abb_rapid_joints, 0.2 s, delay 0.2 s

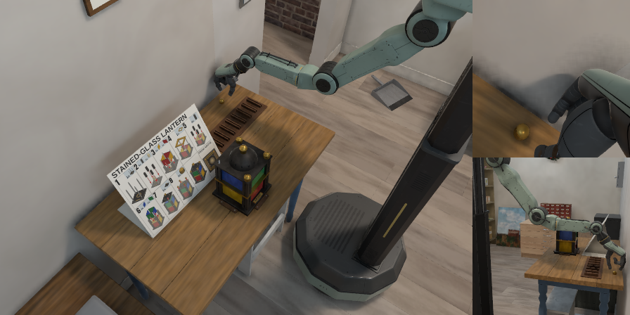R joints -1 32 56 -2 -51 3, 787 29 56, 0 0 -100, 100 -3 0, 23, tips 19 27 148, 20 85 150, 8 53 90, -13 49 80. Torso joints 748. Base. Camera -16 1113 1285, 34 -51 -79, -82 -57 1
MoveAbsJ [-1.2,31.7,56.1,-1.9,-51.0,3.4], vmax, fine, tool0;
g_MoveTo 22.8;
Set_thumb [19.1,26.9,148.4];
Set_index [20.0,85.2,149.7];
Set_middle [7.9,52.5,89.8];
Set_ring [-13.4,48.7,79.6];
Set_torso [747.5];
Set_base [0.0,0.0,0.0];

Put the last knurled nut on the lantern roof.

MoveAbsJ [-3.6,32.9,50.2,-4.1,-46.3,6.9], vmax, fine, tool0;
g_MoveTo 22.9;
Set_thumb [19.2,26.8,148.4];
Set_index [19.8,85.3,149.7];
Set_middle [7.8,53.3,89.3];
Set_ring [-13.4,48.7,79.1];
Set_base [-0.1,0.0,0.0];
